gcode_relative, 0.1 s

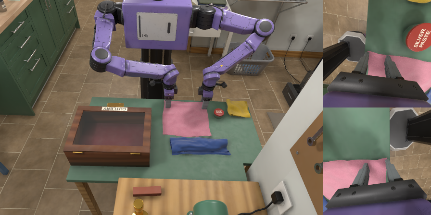R 311 73 14, 0 1 -100, -100 -6 0, 47. L 312 279 14, 0 0 -100, 100 -3 0, 46. Base. Camera 1200 9 931, -68 2 -73, -1 100 4

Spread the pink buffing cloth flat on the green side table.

T1 G91 G1 X0.0 Y0.0 Z0.0 A0.0 B0.0 C0.0 S44.4
T2 G91 G1 X0.0 Y-0.1 Z-1.3
